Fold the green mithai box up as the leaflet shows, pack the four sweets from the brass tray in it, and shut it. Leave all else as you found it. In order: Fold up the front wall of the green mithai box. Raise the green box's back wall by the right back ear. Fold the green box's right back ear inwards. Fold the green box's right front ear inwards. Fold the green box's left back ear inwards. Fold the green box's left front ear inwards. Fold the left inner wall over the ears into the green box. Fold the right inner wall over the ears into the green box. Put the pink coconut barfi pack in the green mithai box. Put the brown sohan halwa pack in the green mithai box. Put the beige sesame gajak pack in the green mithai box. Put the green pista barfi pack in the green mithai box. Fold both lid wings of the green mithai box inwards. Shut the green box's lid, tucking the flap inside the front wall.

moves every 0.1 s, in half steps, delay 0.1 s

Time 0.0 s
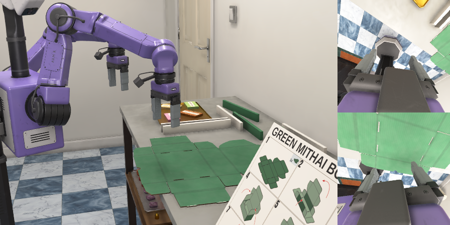C516 R494599572500600500556500417094e417516588 L446590668500600500556500417094e376540714

hold
R500496500 L500496500
R500488500e500488500 L500486500e500488500
R500474500e500472500 L500472500e500472500
R500458500e500456500 L500458500e500456500
R500442500e498446501 L498444501e499446498
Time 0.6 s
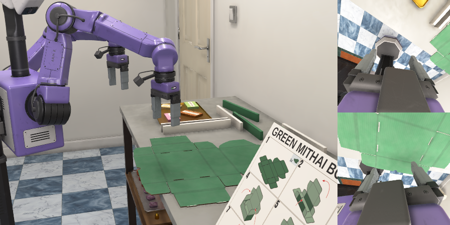C516 R494596572500600500556500417094e417513588 L447588668500600500556500417094e376537714

R500432500e497442499 L498434501e498440496
R500430500e496442500 L500430500e498438496
R500434500e497442499 L500434500e499440498
R498442501e500442500 L500442500e500442500
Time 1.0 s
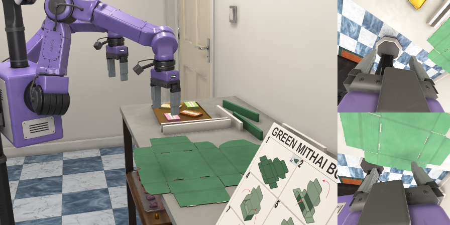C516 R494588572500600500556500417094e416506587 L446579668500600500556500417094e376530714

R500444500e500442500 L500444500e501442502
R500444500e500442500 L500444500e501442502
R500442500e500442500 L500442500e500442500
R500442500e500442500 L500442500e500442500
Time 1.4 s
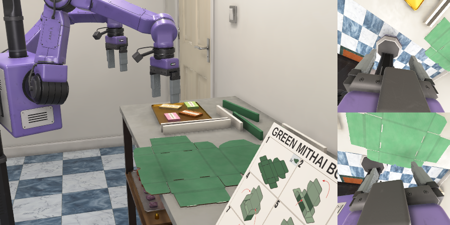C516 R494579572500600500556500417094e416497587 L446570668500600500556500417094e376521714

R500442500e500442500 L500442500e500442500
R500442500e500442500 L500442500e500442500
R500442500e500442500 L500444500e500442500
R498442501e500442500 L500442500e500442500
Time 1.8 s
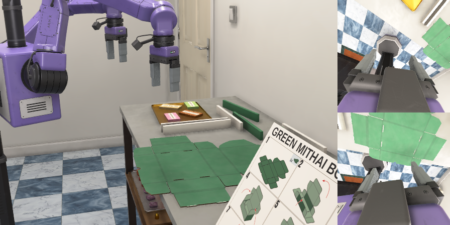C516 R494568572500600500556500417094e416486587 L446560668500600500556500417094e376510714

R498442501e500442500 L500442500e500442500
R498448501e500442500 L500448500e501444502
R500458500e504446500 L500458500e503452505
Re504464500 Le503468505
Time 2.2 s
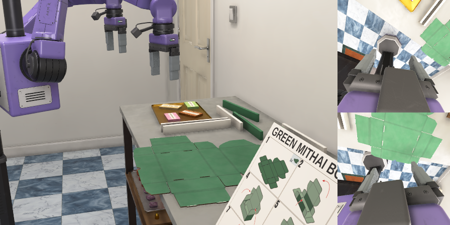C516 R494561572500600500556500417094e416479587 L447552668500600500556500417094e376503714

hold
R500496500
hold
hold
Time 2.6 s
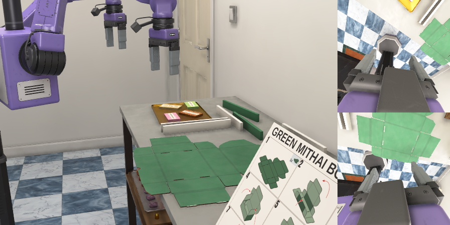C516 R494558572500600500556500417094e417475587 L447549668500600500556500417094e376499714

hold
B500500504
B500500513
L498498501 B500500525
B500500536
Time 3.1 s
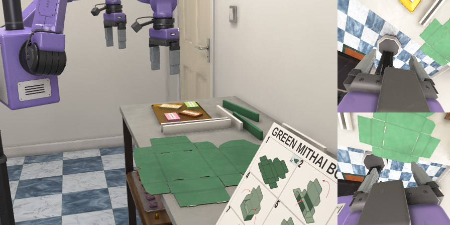C516 R495558575500600500558500418094e418475590 L445549670500600500558500418094e373499715

R500498504 B500500546
L497500503 B500500555
B500500563
R499500502 L499500502 B500500570
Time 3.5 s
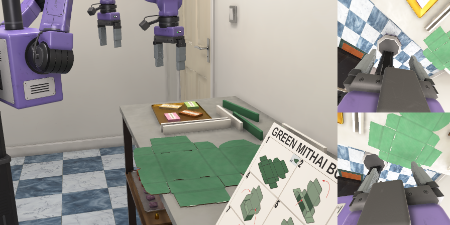C516 R500557596500600500569500427094e421475600 L436549683500600500569500428094e357499717

B500500575
R498498502 B500500578
R498498502 B500500580
L498498500 B500500581
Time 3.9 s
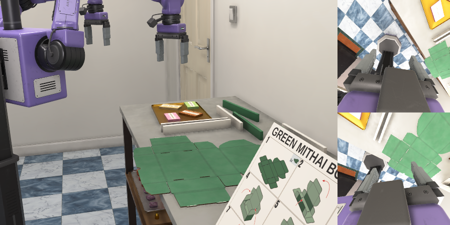C516 R500558629500600500583500445094e423475616 L419549700500600500583500445094e334499715

B500500580
B500500576
B500500572
B500500566
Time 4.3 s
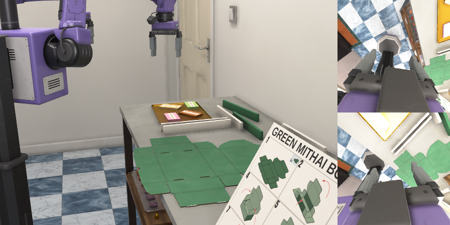C516 R493557663500600500594500465094e421475631 L398549713500600500594500465094e312499708

B500500559
R501500498 B500500551
L503500499 B500500541
R503500497 B500500531
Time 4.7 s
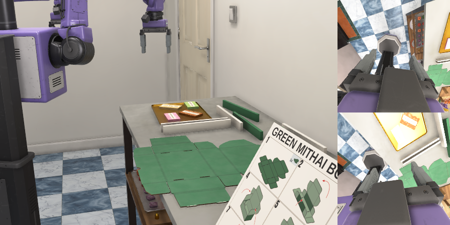C516 R484557683500600500598500480094e419475640 L383549718500600500598500480094e301499702

B500500519
R503500497 B500500509
R502500496 L503500497 B495500501
R502500496 B484500499
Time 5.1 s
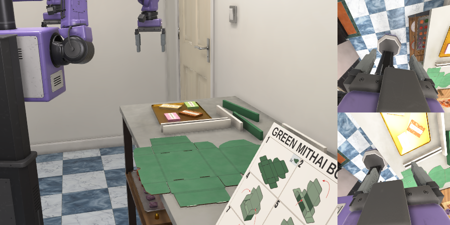C516 R480557692500600500599500486094e417475644 L376549720500600500599500487094e295499698

B471500499
L498494488 B460500499
B451500499
B443500499
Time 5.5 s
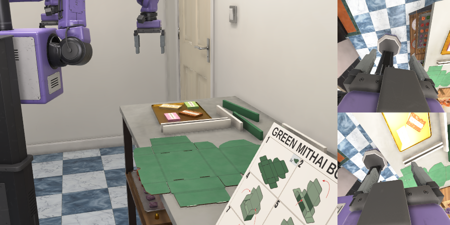C516 R479558681500600500599500486094e416475633 L375549710500600499599500487094e294499687

B437500500
L500500500 B434500500
B434500499
B436500499
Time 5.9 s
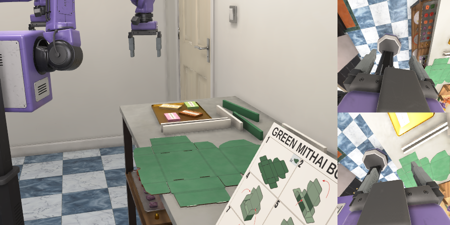C516 R475558651500600500599500486094e411475600 L371549680500600500599500486094e290499655

B440500499
B446500500
B455500500
B466500500
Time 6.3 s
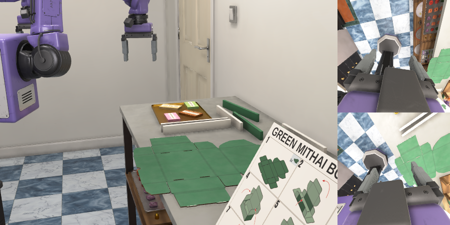C516 R471557625500600500599500486094e408475577 L368549654500600500599500486094e287499632

B479500499
B491500499
B498500496
B501500490
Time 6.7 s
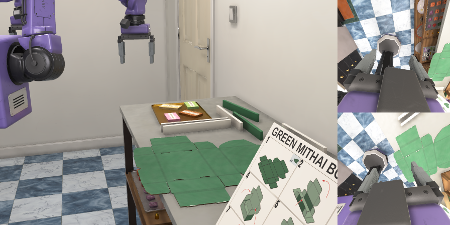C516 R470557617500600500599500486094e407475571 L367549647500600500599500486094e286499626

B501500481
B500500472
R502498494 L502498494 B499500463
B500500456
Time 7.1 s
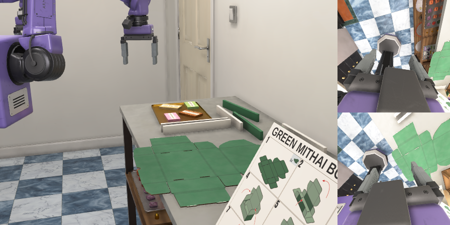C516 R474557612500600500598500481094e408475568 L372549647500600500598500481094e290499629

R503500499 L503500499 B500500449
B500500442
R500500498 B500500436
B500500431
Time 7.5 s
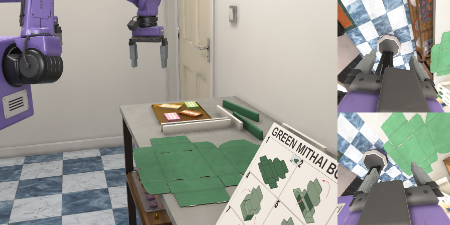C516 R484557589500600500593500464094e412475555 L389549640500600500594500465094e308499638

B500500427
B500500423
L500500500 B500500419
R500500500 B500500417
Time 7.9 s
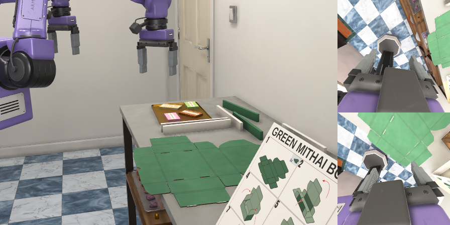C516 R490557557500600500583500445094e412474539 L409549627500600500583500445094e330499644

B500500416
B500500415
B500500415
B500500417
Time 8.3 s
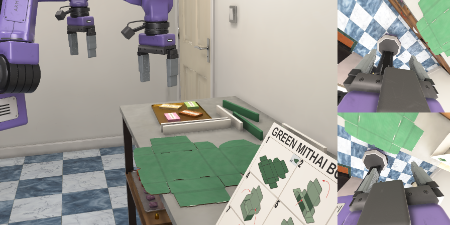C516 R489557520500600500567500426094e409474522 L428549609500600500567500426094e356499644

B500500419
B500500422
B500500425
B500500430
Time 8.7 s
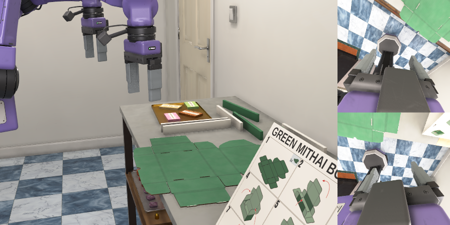C516 R481557490500600500550500413094e404474511 L440549590500600500550500414094e373499640

B500500436
B500500442
B500500448
R500500503 B500500455
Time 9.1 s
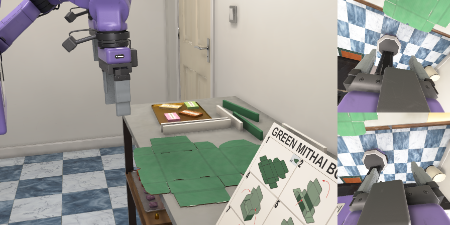C516 R466557462500600500530500405094e395474498 L447549568500600500531500405094e395499631

B500500463
B500500471
R500498503 L500500503 B500500480
R502498504 B500500488
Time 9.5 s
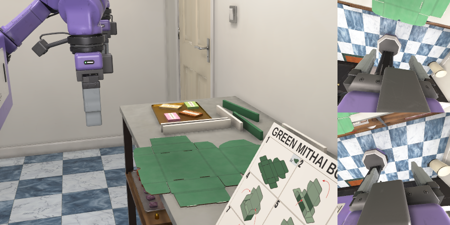C516 R457558450500600500520500402094e391474494 L449549557500600500521500402094e402499626

L499500504
hold
hold
hold
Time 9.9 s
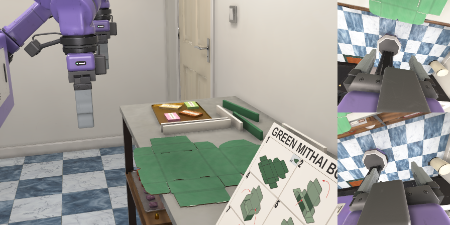C516 R456557449500600500519500402094e390475493 L449549556500600500519500402094e403499626

hold
hold
E510500
E532500
E564499
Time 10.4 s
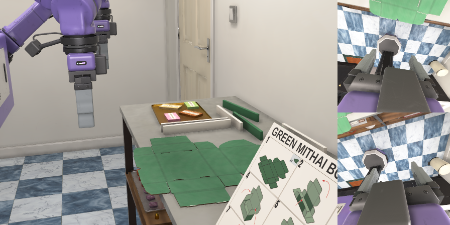C516 R456557449500600500519500402094e390475493 L449549556500600500519500402094e403499626

E597499
E625498
E643498
E651498
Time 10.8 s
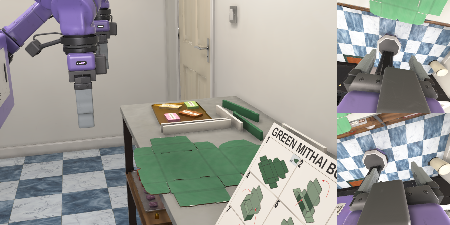C516 R456557449500600500519500402094e390475493 L449549556500600500519500402094e403499626

E647499
E631499
E605499
E571499
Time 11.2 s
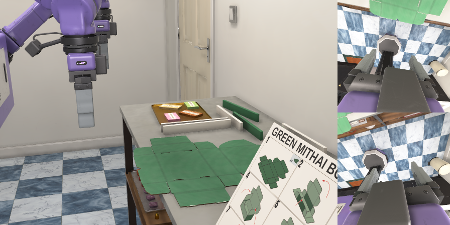C516 R456557449500600500519500402094e390475493 L449549556500600500519500402094e403499626

hold
hold
hold
hold
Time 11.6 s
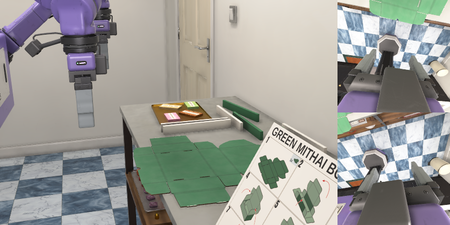C516 R456557449500600500519500402094e390475493 L449549556500600500519500402094e403499626

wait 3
R501500503
R508504507502498501500
R520510519504496501500
R537520537508492501500e523504481
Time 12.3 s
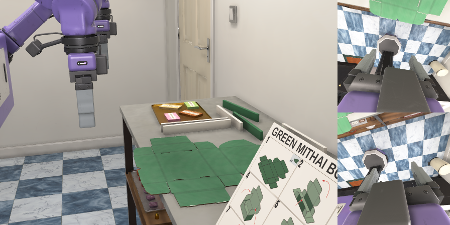C516 R457558450500600501520501402094e391475493 L449549556500600500519500402094e403499626

R557530557513488501500e531508472
R573540581517484500500e540510460
R587546604524482499500e552516452
R596548631531482498500e559522444
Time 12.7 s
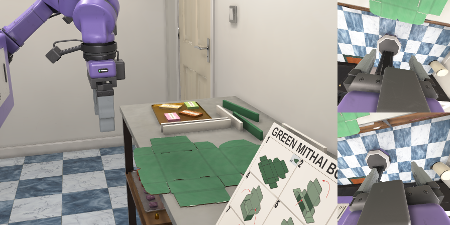C516 R467563461499600509527509404094e397476488 L449549556500600500519500402094e403499626

R602544658538482496500e567530436
R603532682547484495500e570540429
R600516700556486495500e574548424
R582500708560486501500e578558426
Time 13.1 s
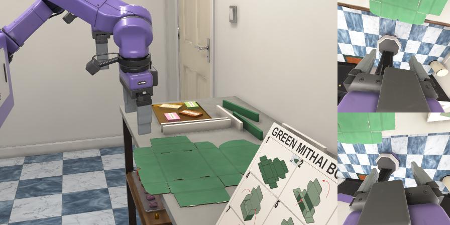C516 R481569483498596526535525410094e405480481 L449549556500600500519500402094e403499626

R551492704557484514500e582568436
R520484689550480527500e584580448
R502476667544480535500e583588454
R496464639541482538500e578596456
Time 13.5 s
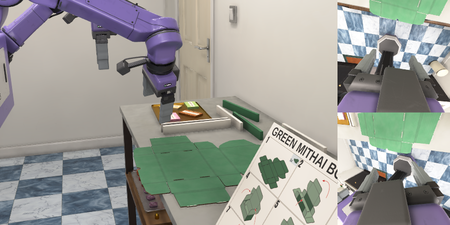C516 R489568517484583554539555426094e421493470 L449549556500600500519500402094e403499626

R499452605539486537500e572600456
R507442568538492535500e561602456
R518438529535500531500e551604454
R531440493532506528500e540602454
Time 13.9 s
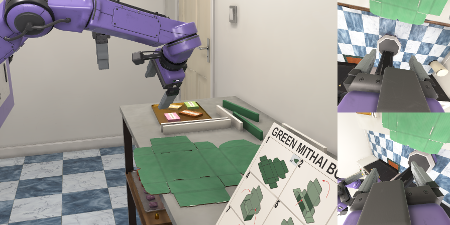C516 R489560531466566567530575441094e431508464 L449549556500600500519500402094e403499626

R539444462530512527500e530598454
R543454436526516526500e519594454
R546466413523520524500e513586458
R545478400519524523500e504576458
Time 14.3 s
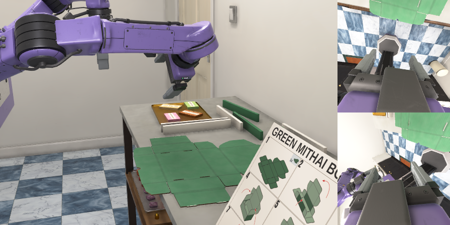C516 R496552524463551578515586452094e435523457 L449549556500600500519500402094e403499626

R540488391516524519500e499568461
R533496391512524518500e495560464
R529502397510522517500e493554469
R521506409507520514500e493544474
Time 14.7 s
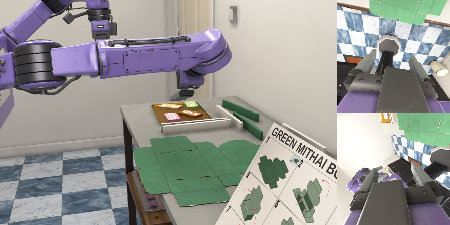C516 R501551507469541586500590457094e435532451 L449549556500600500519500402094e403499626

R515508424506518511500e495534476
R510508444503514508500
R506504464502508505500
hold
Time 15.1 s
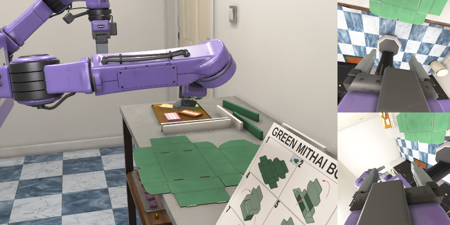C516 R504552497474537589492591460094e434537448 L449549556500600500519500402094e403499626

hold
hold
hold
hold
L502502501
